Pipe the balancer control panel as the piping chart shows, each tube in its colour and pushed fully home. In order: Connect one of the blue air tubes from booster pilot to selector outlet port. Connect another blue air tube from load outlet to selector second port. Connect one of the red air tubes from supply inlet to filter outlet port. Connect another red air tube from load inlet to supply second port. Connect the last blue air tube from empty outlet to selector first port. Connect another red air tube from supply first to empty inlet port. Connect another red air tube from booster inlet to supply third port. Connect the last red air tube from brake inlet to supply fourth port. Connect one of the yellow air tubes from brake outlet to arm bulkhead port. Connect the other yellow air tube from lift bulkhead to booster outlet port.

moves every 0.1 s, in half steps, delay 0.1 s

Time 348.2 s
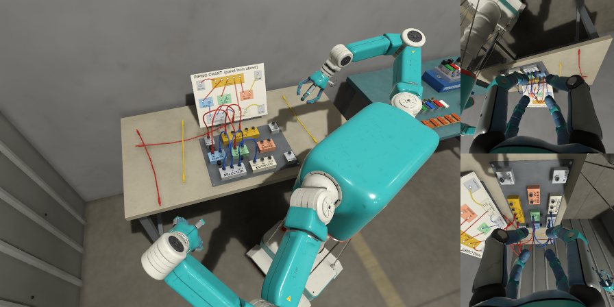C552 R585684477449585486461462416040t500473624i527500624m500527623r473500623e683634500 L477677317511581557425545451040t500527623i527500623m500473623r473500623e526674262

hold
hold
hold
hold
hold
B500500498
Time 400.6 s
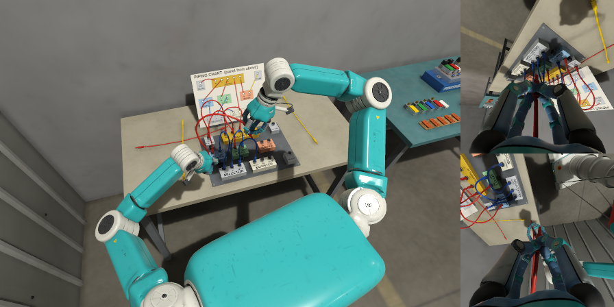C552 R522650394473596501436482426000t500500621i507500623m500513621r489500621e607620396 L487702398534581548408539499005t500507622i508500622m500488623r491500623e421685328

Rm503475482r520503487 L498500504i474497480m499532475r528497479 B526490470
Rm503475482r520503487 Li474497480m499532475r528497479 B537490471
Rm503475481r520503486 Li474497480m499532474r528497479 B546490464
R497498501m503475481r520503486 Li474497480m499532474r528497479 B553489455
Rm503475482r520503487 Li474497480m499532474r528497479 B558488449
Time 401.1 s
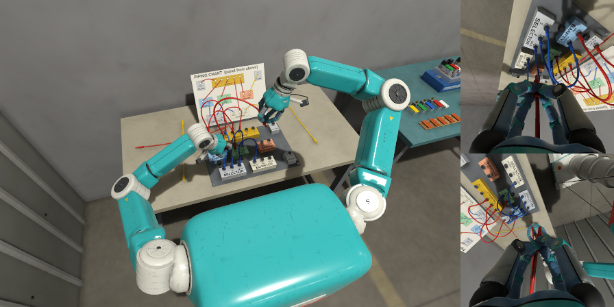C552 R535651412473596506422482440000t500500621i507500623m500513621r489500621e619620400 L501703424543581540410539518005t500507622i508500622m500489623r491500623e423685371

Rm503475482r520503487 L503498503i474497480m499532474r528497479 B560487447
Rm503475482r520503487 Li474497480m499532474r528497479 B560485448
Rm503475482r520503487 Li474497480m499532474r528497479 B557484453
Rm503475482r520503487 Li474497480m499532474r528497479 B551482462
Rm503475482r520503487 Lt499483488i474497480m499532474r528497479 B544481473
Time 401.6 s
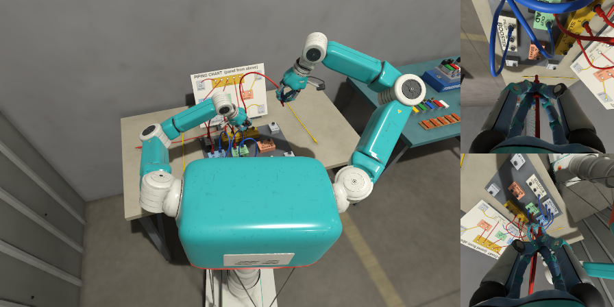C552 R556651439476596512409482462000t500500621i507500623m500513621r489500621e633620403 L526703458552581527417539541005t500507622i508500622m500489623r491500623e436685427

Rm503475481r520503486 Li474497480m499533474r528497479 B534480486
Rm503475481r520503486 L498494494i474497480m499533474r528497479 B523479499
Rm503475482r520503487 Lt499483489i474497480m499533474r528497479 B513477513
R497494490m503475482r520504487 Lt499483489i474497480m498533474r528497479
Rm503475482r520504487e498496500 L496496496t499481487i473497478m499534471r530497477
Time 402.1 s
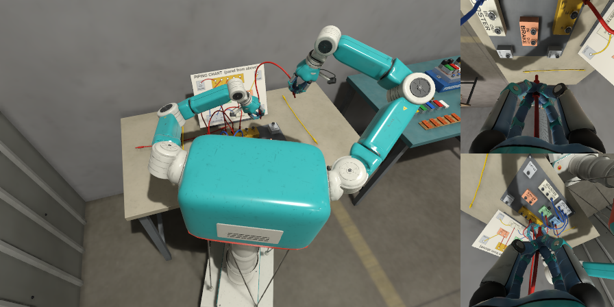C552 R563651448477596514407482469000t500500621i507500623m500513621r489500621e635620408 L534702469553581524420539546005t500507622i508500622m500489623r491500623e439685440

Rm503475481r520504486 Lt499482488i474497480m498533473r528497479
Rm503475481r520504486 Li475497480m498533473r528497479
Rm503475482r520504487 Li475497480m498533473r528497479
Rm503475482r520504487 Li475497480m498533473r528497479
Rm503475482r520504487 L500498498i475497480m498533473r528497479
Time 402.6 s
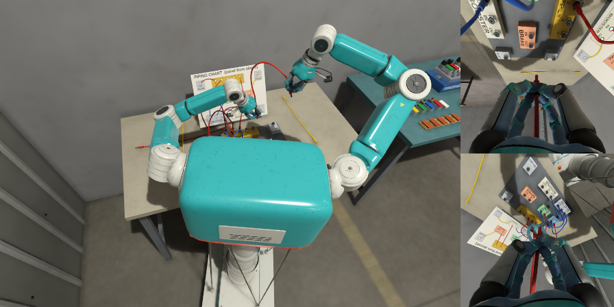C552 R561651448477596514407482468000t500500621i507500623m500513621r489500621e635620408 L533702469553581525420539545005t500507622i508500622m500489623r491500623e439685439

Rm503475481r520504486 Lt499483489i475497481m498533473r528497479
Rm503475481r520504486 Lt499483489i475497481m498533473r528497479
Rm503475482r520504487 Lt499483489i475497481m498533473r528497479 B500500500
R498502496m504475482r520504487 L500496502500498500500t499483489i475497481m498533473r528497479
R493526488504498504500m504475482r520504487 L505494518500488502500t499483489i475497481m498533473r528497479
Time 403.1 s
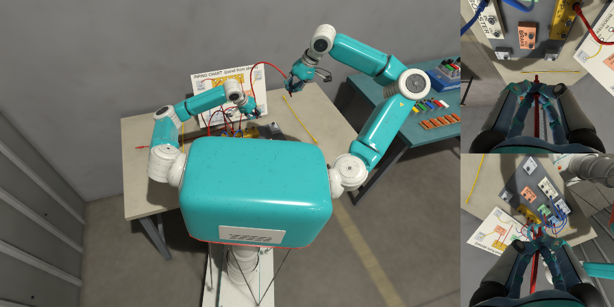C552 R561651447477596514407482468000t500500621i507500623m500513621r489500621e635620408 L533703469553581525420539545005t500507623i508500622m500489623r491500623e439685438

R485560491507494508500m504475482r520504487 L508496548496476506500t499483489i475497481m498533473r528497479
R477592494509492511500m504475482r520504487 L508500574493464509500t499483489i475497481m498533473r528497479
R469612488511490513500m504475482r520504487e523550508 L502498582493454511500t499483489i475497481m498533473r528497479
R466620480513490515500m504475481r520504486e521554508 L493502573493452511500t499482488i473497479m498535471r530497477
R468620480513490517500t500517487i471500475m504473480r521504485e519560511 L488512559493452509500t499479485i470497475m498537466r533497473
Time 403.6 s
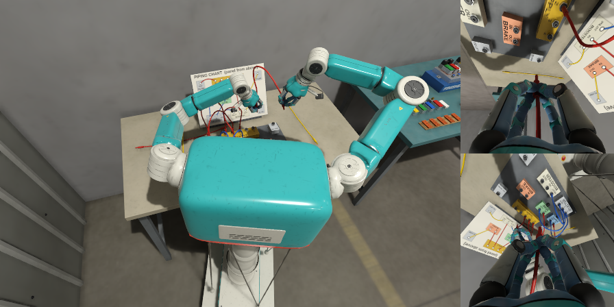C552 R555673446467593519411477460000t500500621i507500623m500513621r489500621e640631410 L534703486539586533408535517005t500507623i508500622m500489623r491500623e450678442

R471620482511490517500t500519484i468500471m503470476r524504482 L489528547492452507500t499480487i472497477m498536468r532497475
R475622486509490517500t500521481i465500466m503468472r527503478 L493542537490450507500t499483489i475496481m498533473r528496479
R479624488509492517500t500522480i464500464m503467470r529503476 L494558523488450507500t499483489i475496481m498533473r528496479
R485622489511492517500m500468473r530500474 L497566510490452505500t499483489i475496481m498533473r528496479
R493624492511492517500 L500578500490452503500t499483489i475496481m498533473r528496479
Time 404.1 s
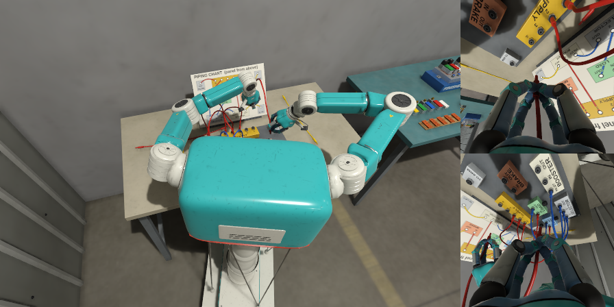C552 R548706443452584525419468450000t500500620i507500623m500513621r489500620e644653414 L531715497517592537408528472005t500507623i508500622m500489623r491500623e461680441

R500626496509492517500 L500584496488452501500t499483489i475496481m498533473r528496479
R502626498509492515500t500521481 L492588495488454501500t499483489i475496481m498533472r528496479
R502620498509492513500 L479588493490458499500t499483489i475496481m498533472r528496479
R500588498507496510500 L473566492494472498500t499483489i475496481m498533472r528496478
R496550500502498504500t500519484i466500469m500470477r527500478 L473538494t499483489i475496481m498533472r528496478
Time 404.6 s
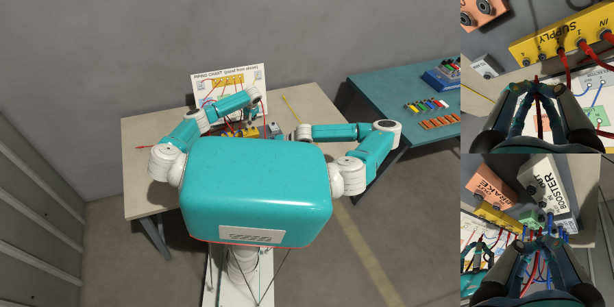C552 R548740442438574526429461442000t500501620i507500623m500514621r489500620e646679408 L528739496502595530428522434005t500507623i508500622m500489623r491500623e468689437

R496520500t500517486i469500473m500473480r524500481 L484514495t500480486i474500480m500530478
Rt500515489i472500478m500476484r520500485
hold
hold
hold
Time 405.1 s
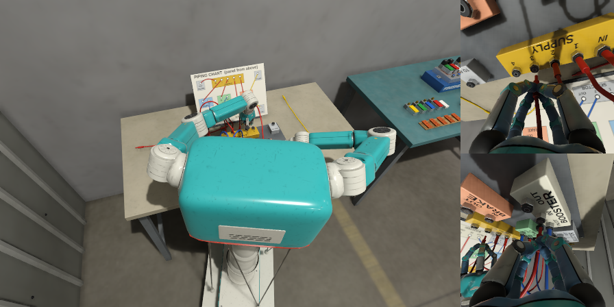C552 R547744442437573526429461441000t500501620i507500623m500514621r489500620e645680408 L525742495502595530429522433005t500507623i508500622m500489623r491500623e466691436

Ri472500477
hold
hold
L500494498
hold
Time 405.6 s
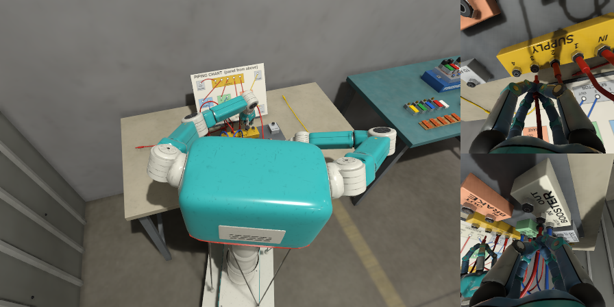C552 R547744442438574526429461441000t500501620i507500623m500514621r489500620e645680408 L525742495502595530429522433005t500507623i508500622m500489623r491500623e466691436

L500496498
Rr521500485
hold
hold
hold
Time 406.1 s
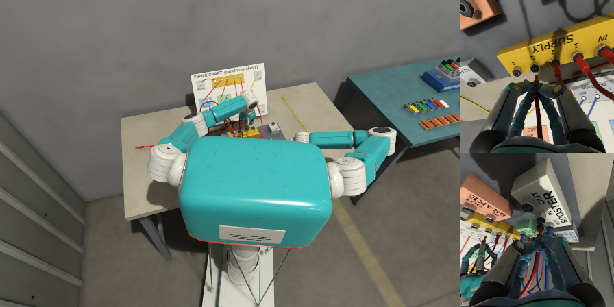C552 R547744442438574527429461441000t500501620i507500623m500514621r489500620e645680408 L525742495502595530429522433005t500507623i508500622m500489623r491500623e466691437

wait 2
R500498498 L500498498
R500500498502500498500 L502500494502500502500
R500502498504500496500 L505502490504500504500
R498502498504500496500 L505504488506500502500
R498504498 L503506492504500502500
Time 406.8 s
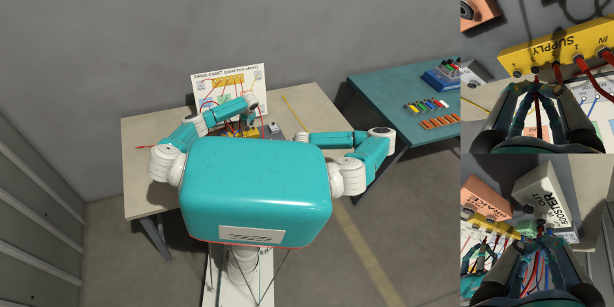C552 R547745442439574528428463441000t500501620i507500623m500514621r489500620e645681409 L526742494500595532429523433005t500507623i508500622m500489623r491500623e466692436

R498508498 L500508496
R500510498 L500508498
R502510498 L498508498
R500508498 L500508498
R500508498 L500508498
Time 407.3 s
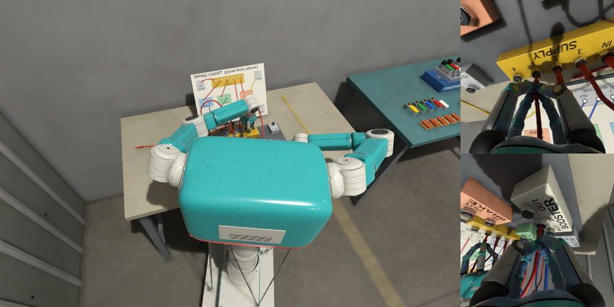C552 R547747442439574528428464440000t500501620i507500623m500514621r489500620e644683408 L526745494500594533429523434005t500507623i508500622m500489623r491500623e466693435

R500510498t500515488i471500476m500475483r522500484 L500510498
R500514498t500518485i468500472m500472479r525500480 L500512498t500479484i472500477m500533474r531500475
R500516500t500520482i466500467m500469475r528500476 L498516498t500476481i469500473m500536470r534500471
R502514498t500521481i464500464m500467472r530500474 L498514498t500474479i467500469m500538466r536500467
R502518498 L498518498m500539465r536500466
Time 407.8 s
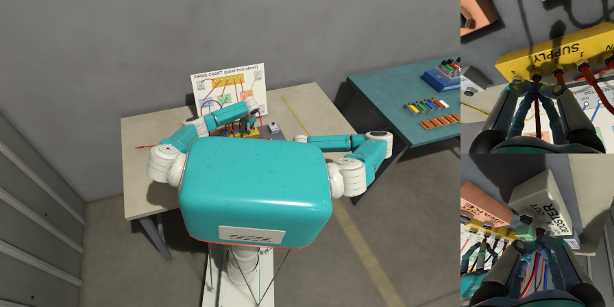C552 R547749442439574528429464440000t500501620i507500623m500514621r489500620e644685408 L526747494500594533429523434004t500506622i508500622m500488623r491500622e467694435

R500522500 L498520500i467500469
R500524500i464500465 L498524500
R500522500 L498528500
R500526498 L498528500
R500498502498500498500 L498498502
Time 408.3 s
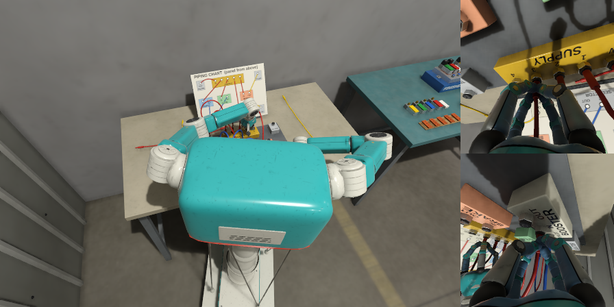C552 R547751442438573529429464440000t500501620i507500623m500514621r489500620e644686407 L526749493500594534429524434004t500506622i508500621m500488623r491500622e467695434

L498498502498500500500
R498498502
Rr529500474
hold
hold
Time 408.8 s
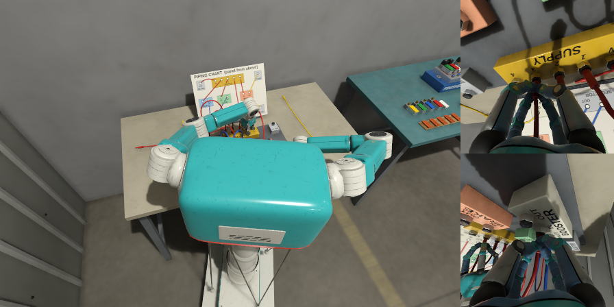C552 R547751443439574528428464440000t500501619i507500623m500514621r490500620e644685408 L526749494500594533429524434004t500505622i508500621m500488624r491500622e467695435

L500498500
hold
hold
hold
hold
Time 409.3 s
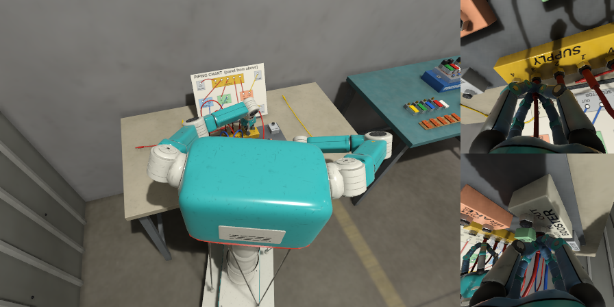C552 R547751443439574528428464440000t500501619i507500623m500514621r490500620e644685408 L526749494500594533429523434004t500505622i508500621m500488624r491500622e467694435

hold
Ri465500465
hold
Rt500519482i466500466m500467473r528500475 Lt500476480m500539465r535500467
Rt500509489i477500478m500475482r520500484 Lt500485488i476500481m500529477r526500479
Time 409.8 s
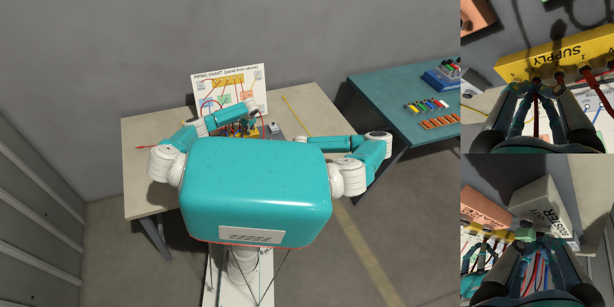C552 R547751443439574528428464440000t500501619i507500623m500514621r490500620e644685408 L526749494500594533429523434004t500505622i508500621m500488624r491500622e467694435

Rt500488499i501500495m500495496r501500497 Lt500505498i499500496m500506493r503500495
Rt500477503i520500502m500511502r486500503 Lt500517501i516500501m500488499r485500500
Rt500473505i522500504m500513503r483500504 Lt500521502i519500502m500484500r482500501
Ri518500504m500514503r482500504 Lt500518503i519500503m500483502r480500502
Ri509500501m500508501r491500501 Lt500508501i509500501m500491501r485500501
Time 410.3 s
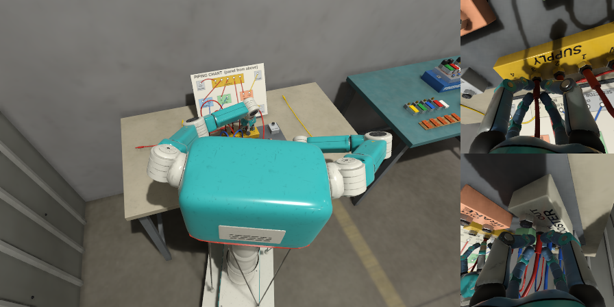C552 R547751443439574528428464440032t500478622i523500624m500523623r478500623e644685408 L526749494500594533429524434032t500523623i522500622m500478622r479500622e467695435

Ri503500500m500502500r498500500 Lt500501500m500498500r490500500
Lm500501500r494500500
Ri499500500 Li499500500
Rm500499500 Lr500500501
Rt500501501 Lr502500500
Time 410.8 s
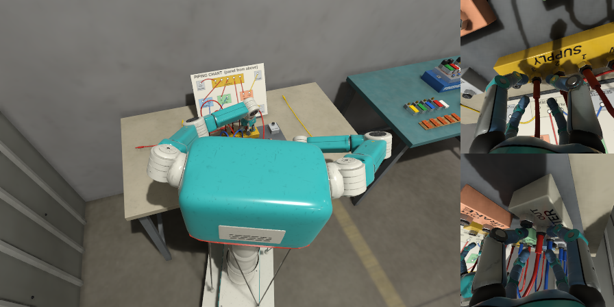C552 R547751443439574528428464440041t500473622i528500624m500527623r473500623e644685408 L526749494500594533429524434040t500527623i527500623m500473623r467500623e467695435

R502496496 L500494494r503500500
R514490495i499500499 L500478472498502500500r504500500
R527482492500502498500 L498458452496504500500r504500500
R537468491 L496424446490510501500
R539456491498502498500 L494396450484518501500r503500500
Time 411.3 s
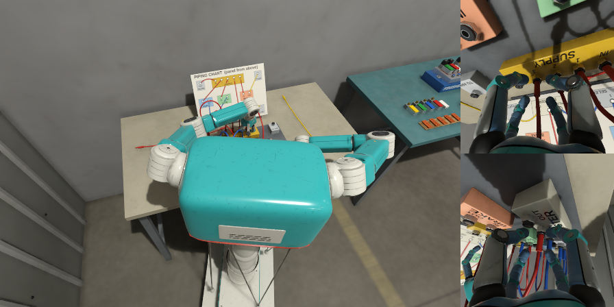C552 R551748442440575528428464441040t500473623i527500623m500527623r473500623e648681405 L526743487501595531427522435040t500527623i526500623m500473623r471500623e461694436

R538450493498502498500 L491378465480524503500
R536448493498504498500 L488376475478526504500r501500500
R538448493496504498500 L489366483480526503500e494412531
R539448491496504498500 L483364485478524506500e486382531
R542452495498504498500 L471368494478524506500e484366527
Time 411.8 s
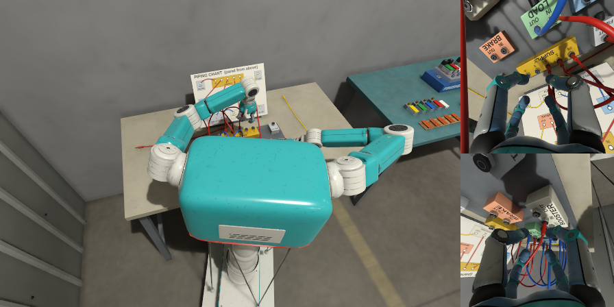C552 R561735440442576528425464444040t500474623i527500623m500527623r473500623e655666400 L523712479502599514413509451040t500527623i526500623m500473623r473500623e458674443

R546456497498504498500 L458376497476526506500e475366516
R548458496496504498500e512470479 L433398495475530508500e458382503
R548460494496504496500e519450462 L407422489475530510500e444402496
R550460494498504498500 L387452486477528510500e425420488
R550460494498504498500 L377478487479526512500e418432480
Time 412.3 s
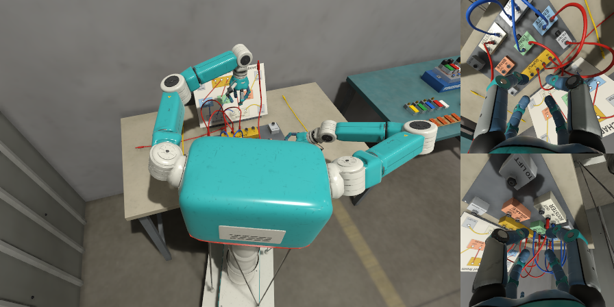C552 R574725440445578528422464448040t500474623i527500623m500527623r473500623e661652390 L506686476495600494403494475040t500527623i526500623m500473623r473500623e445645443

R549462490496504498500 L375492487481526511500e422440474
R551462490496504498500 L379494485483526511500e430448471
R551462488496504498500 L377496485483524513500e434466471
R549462486498504498500 L377500485483526515500e442470470
R547462486498504498500 L379514487485526515500e448476472
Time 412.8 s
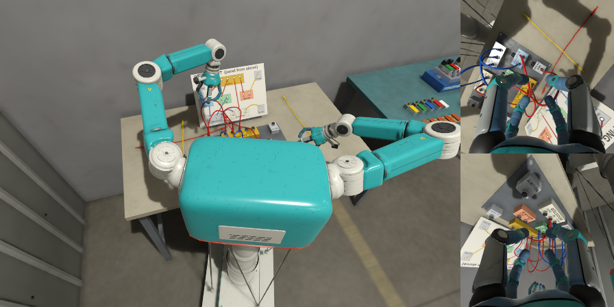C552 R588715437447580528420464452040t500474623i527500623m500527623r473500623e665643375 L472684473481596480402480501040t500527623i526500623m500473623r473500623e426633436

R549462484496504498500 L381526489485526517500e452486473
R549462482496504498500 L385542492487526517500e456502479
R549462482496504498500 L389554494487526519500
R547462480496506498500 L395564494487526519500
R547462478 L399568495489526519500
